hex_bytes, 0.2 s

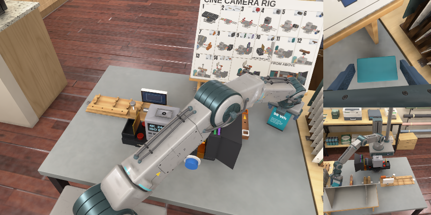R 490 708 674, 33 86 38, 76 0 -65, 92. Base. Camera 795, -2 71 71, 100 2 0

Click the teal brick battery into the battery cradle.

7FF80180680080080086A800800800
